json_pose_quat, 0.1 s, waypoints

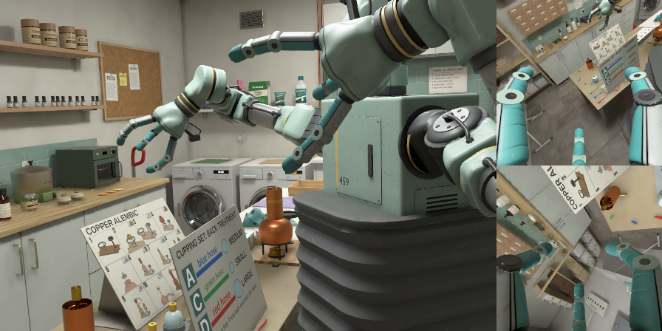R 467 -387 465, 70 -30 -65, 26 95 -16, 91, tips 0 -54 147, 46 26 147, -46 26 147. L 374 264 569, 40 -82 -40, -86 -48 14, 142, tips 0 82 147, 71 -41 147, -71 -41 147. Base. Camera 631 814 569, -35 -93 -13, -93 35 -4
{"right": {"position": [0.467, -0.387, 0.465], "rotation": [0.399, 0.088, 0.904, -0.129], "gripper": 0.091, "thumb": [0.000, -0.054, 0.147], "index": [0.046, 0.026, 0.147], "middle": [-0.046, 0.026, 0.147]}, "left": {"position": [0.374, 0.264, 0.569], "rotation": [0.324, 0.741, -0.391, 0.439], "gripper": 0.142, "thumb": [0.000, 0.082, 0.147], "index": [0.071, -0.041, 0.147], "middle": [-0.071, -0.041, 0.147]}, "base": [0.000, 0.000, 0.000]}

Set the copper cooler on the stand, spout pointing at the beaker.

{"right": {"position": [0.466, -0.388, 0.465], "rotation": [0.395, 0.083, 0.905, -0.131], "index": [0.046, 0.027, 0.147], "middle": [-0.046, 0.027, 0.147]}, "left": {"position": [0.373, 0.264, 0.569], "rotation": [0.323, 0.741, -0.391, 0.440]}, "base": [0.042, 0.052, 0.000]}
